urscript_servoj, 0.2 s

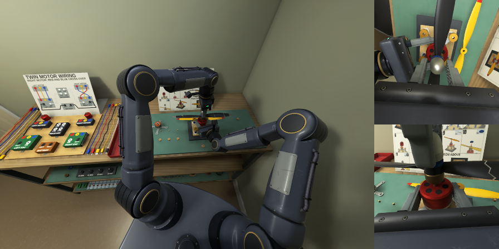R joints -11 62 15 110 -9 -51 -31, 545 114 115, 74 61 -26, 64 -77 0, 57. L joints -9 41 12 76 -29 72 146, 542 112 193, 0 0 -100, 90 44 0, 36. Torso joints 568. Base. Head 20 52. Camera 45 27 715, 58 21 -79, 35 -94 0
servoj([-0.1866, 1.0801, 0.2667, 1.9215, -0.1535, -0.8968, -0.5390]) # right
rq_move(122) # right
servoj([-0.1519, 0.7124, 0.2152, 1.3314, -0.5001, 1.2632, 2.5440]) # left
rq_move(171) # left
set_torso([0.568])
set_base([0.000, 0.000, 0.0000])
set_head([0.3524, 0.9015])

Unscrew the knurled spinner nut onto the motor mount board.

rq_move(145) # right
servoj([-0.1441, 0.7151, 0.2269, 1.3277, -0.5068, 1.2675, 2.4857]) # left
set_head([0.3504, 0.9012])
